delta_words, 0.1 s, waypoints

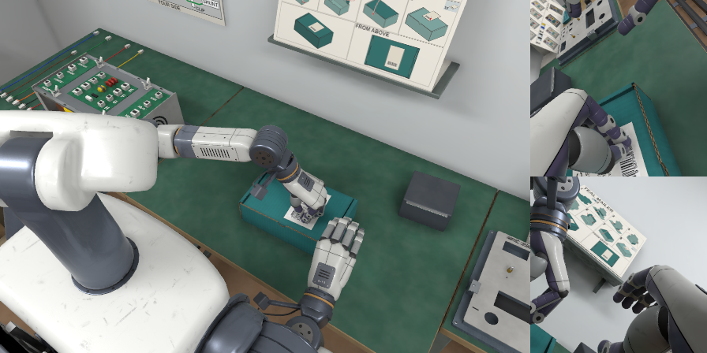R 118 731 442, 45 43 78, 12 -90 42, 50, tips 15 14 125, 21 79 125, 4 79 126, -13 79 122, -28 82 109. L 56 821 554, -6 100 3, -92 -7 38, 0, tips 12 -41 124, 20 -47 124, 4 -49 124, -12 -51 121, -27 -53 110. Base. Camera 913, -4 77 64, 100 5 0

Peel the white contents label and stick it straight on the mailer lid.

R right 1 down 2 away 1 tipaway 0 open 1t500500500i500500500m500499500r500499500l500499500 L right 31 down 3 away 21 ccw 1t504484494i500506497m500502499l500499500 B500499500
